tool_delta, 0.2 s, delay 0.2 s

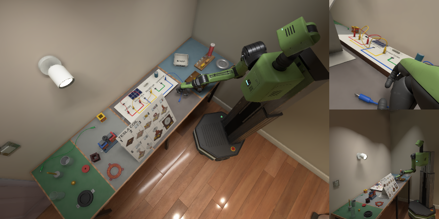R 151 1196 716, -25 93 -27, -93 -15 34, 14, tips 18 26 106, 17 67 108, 7 43 74, -10 40 66. Base. Camera 1238, 1 90 44, 100 -1 0

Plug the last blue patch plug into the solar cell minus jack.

R503488511505513523500t500500500i500500500m500500499r500500500
